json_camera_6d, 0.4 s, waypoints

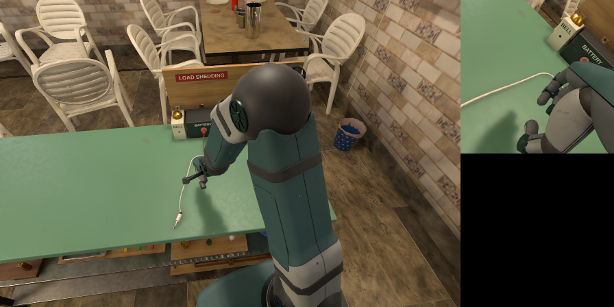R -111 98 834, -9 72 69, -34 -67 66, 15, tips 17 25 107, 17 68 108, 6 43 74. Base. Head -15 49. Camera 769, 0 -66 -75
{"arm": {"position": [-0.111, 0.098, 0.834], "rotation": [-0.937, 0.170, -0.307, -0.338, -0.673, 0.659], "gripper": 0.015, "thumb": [0.017, 0.025, 0.107], "index": [0.017, 0.068, 0.108], "middle": [0.006, 0.043, 0.074]}, "base": [0.000, 0.000, 0.000], "head": [-0.263, 0.848]}

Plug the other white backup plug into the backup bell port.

{"arm": {"position": [-0.148, 0.149, 0.809], "rotation": [-0.657, 0.636, -0.405, -0.745, -0.466, 0.478], "gripper": 0.015, "thumb": [0.017, 0.025, 0.107], "index": [0.017, 0.069, 0.108], "middle": [0.007, 0.043, 0.074]}, "base": [0.000, 0.000, 0.000], "head": [-0.263, 0.848]}
